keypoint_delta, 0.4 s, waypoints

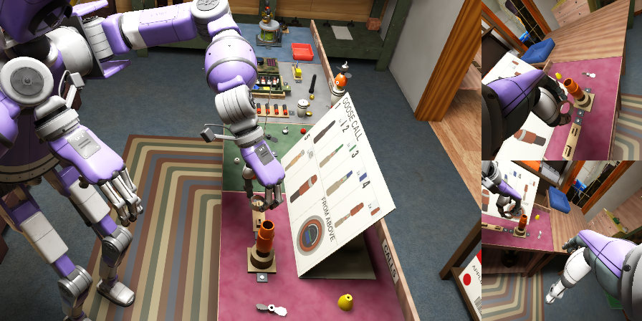R -190 521 463, 0 100 0, 87 0 -49, 96, tips 15 -12 123, 21 106 124, 4 106 125, -13 107 122. L 87 661 598, -1 100 0, -72 0 69, 30, tips 15 -22 124, 24 -67 126, 6 -67 125, -10 -42 56. Base. Camera 808, 5 67 74, 100 -7 0

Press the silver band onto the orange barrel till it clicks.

R500500500500500500500500500 L515478443509501486495500513t502485497i499509498m500505499r500500500 B499500500
